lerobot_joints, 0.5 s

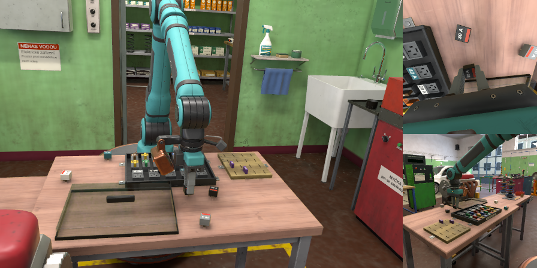R joints 24 15 107 0 58 89, 696 -275 39, 1 0 -100, 93 -38 1, 24. Camera 1367 -802 532, -72 60 -36, 62 78 7
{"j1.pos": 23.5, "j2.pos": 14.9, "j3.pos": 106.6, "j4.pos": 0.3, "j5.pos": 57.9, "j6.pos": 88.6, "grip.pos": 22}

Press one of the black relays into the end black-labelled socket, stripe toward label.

{"j1.pos": 22.1, "j2.pos": 12.4, "j3.pos": 108.9, "j4.pos": 0.3, "j5.pos": 58.6, "j6.pos": 50.6, "grip.pos": 0}
